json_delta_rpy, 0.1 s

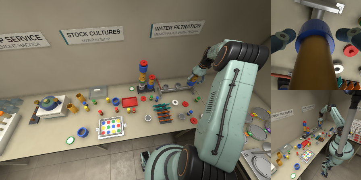R 515 -353 140, 1 0 -100, -96 28 -1, 67, tips 0 -42 147, 36 20 147, -35 21 146. Base. Head -9 54. Camera 42 199 770, 58 -9 -81, -15 -99 0

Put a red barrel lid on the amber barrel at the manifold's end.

{"arm": {"position": {"x": 0.0, "y": 0.0, "z": 1.0}}}
